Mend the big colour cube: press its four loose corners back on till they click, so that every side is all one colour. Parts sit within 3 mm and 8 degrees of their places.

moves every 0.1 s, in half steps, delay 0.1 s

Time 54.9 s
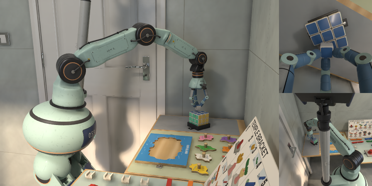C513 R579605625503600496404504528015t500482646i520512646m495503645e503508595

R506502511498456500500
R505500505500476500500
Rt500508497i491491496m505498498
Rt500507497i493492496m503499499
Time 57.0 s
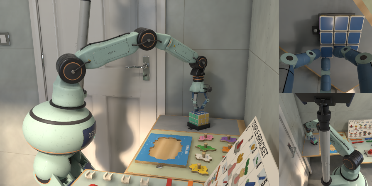C513 R580611627503600496400503501018t500481646i521512646m494504646e505514597

Rt500486500i512507500m480511501
R500498500t500489500i510506500
R500494500t500493500i504503500
R500490500t500499500i497498500
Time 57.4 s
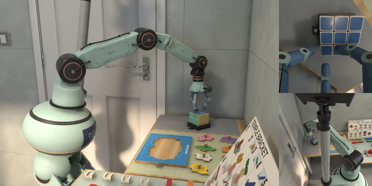C513 R580611627503600496400503501046t500469646i531518646m478513646e505514597

R505484503500502502500m497502500
R510482508503500504500
R519490515507500505500
R524500518507500505500
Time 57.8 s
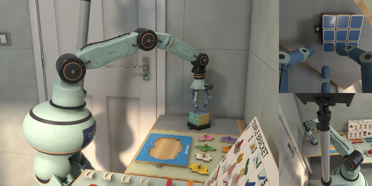C513 R582608628502600497400502501046t500469646i527515646m474515647e505514598

R519512515505500503500
R510518508502500502500
R505520503
R502522502
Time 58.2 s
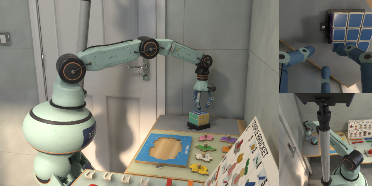C513 R585610631499600500400499501046t500469646i527515646m474516647e508524599

R500522500
R500524500
Ri502502503
Ri503502504
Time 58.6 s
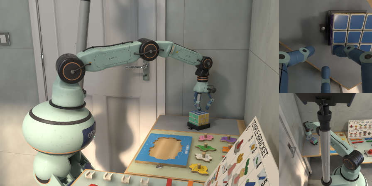C513 R585612630499600500400499501044t500469646i525514643m474516647e508527599

Ri504502505
Ri504502505
R501516504t500493500i511506505m494503500
R501500504t500486500i520511504m488507500
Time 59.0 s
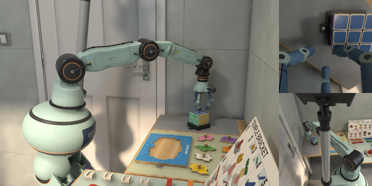C513 R585612630499600499400499501045t500469646i525515645m473516647e508527599

R498478500i522513503
R490446490505500493500i522513501
R477422478505500485500i506504499m496502500
R460426461508500480500i496498498
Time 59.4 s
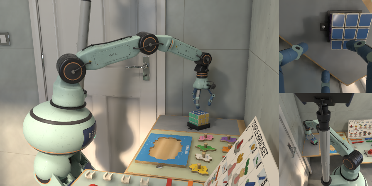C513 R584604629503600501400503501079t500455646i546527648m462522647e507519598

R445444448508500476500i492496499
R435452437507500474500i494496499
R430454434509500474500
R438464445508500478500
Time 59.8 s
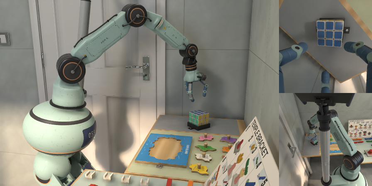C513 R573591618522597507402522502075t500455646i540523647m461522647e493486587

R453474458505500483500
R475488476502500491500
hold
hold
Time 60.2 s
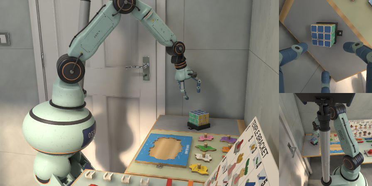C513 R564586611533594511405533503074t500455646i540522647m461522647e481472580

hold
hold
hold
hold
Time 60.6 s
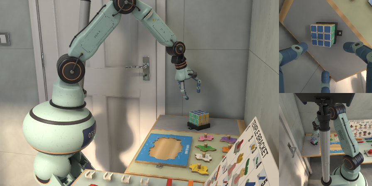C513 R565586611532594511405532503074t500455646i540522647m461522647e482472580

hold
hold
hold
hold
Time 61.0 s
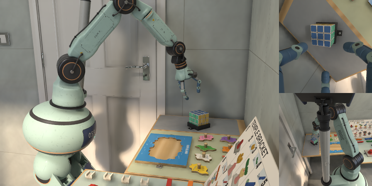C513 R565587611532594511405532503074t500455646i540522647m461522647e482472580

done
